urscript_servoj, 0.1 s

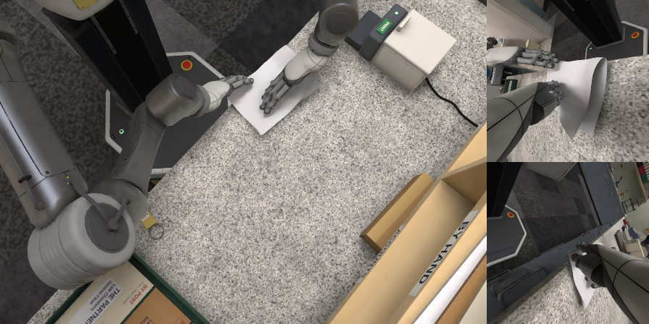R joints 77 36 -130 129 -4 -42 41, 370 -22 27, 42 -7 -90, -30 93 -21, 39, tips 30 105 101, 29 155 104, 5 165 110, -19 157 105. L joints 83 54 -136 115 -3 -7 14, 483 164 26, 49 -2 -87, 55 78 29, 39, tips 31 -105 101, 29 -155 105, 4 -166 110, -19 -156 105. Torso joints 851. Camera 623 -233 953, -15 17 -97, 75 66 -1
servoj([1.3435, 0.6229, -2.2686, 2.2497, -0.0709, -0.7368, 0.7236]) # right
rq_move(158) # right
set_thumb([0.030, 0.105, 0.101]) # right
set_index([0.029, 0.155, 0.104]) # right
set_middle([0.005, 0.165, 0.110]) # right
set_ring([-0.019, 0.157, 0.105]) # right
servoj([1.4470, 0.9480, -2.3675, 2.0142, -0.0452, -0.1171, 0.2492]) # left
rq_move(159) # left
set_thumb([0.031, -0.105, 0.101]) # left
set_index([0.029, -0.155, 0.105]) # left
set_middle([0.004, -0.166, 0.110]) # left
set_ring([-0.019, -0.156, 0.105]) # left
set_torso([0.851])

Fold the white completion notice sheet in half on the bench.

servoj([1.3271, 0.6169, -2.2669, 2.2332, -0.0786, -0.7345, 0.7206]) # right
set_index([0.029, 0.154, 0.104]) # right
servoj([1.4472, 0.9476, -2.3678, 2.0145, -0.0454, -0.1184, 0.2493]) # left
set_thumb([0.030, -0.104, 0.101]) # left
set_index([0.029, -0.155, 0.104]) # left
set_middle([0.004, -0.165, 0.110]) # left
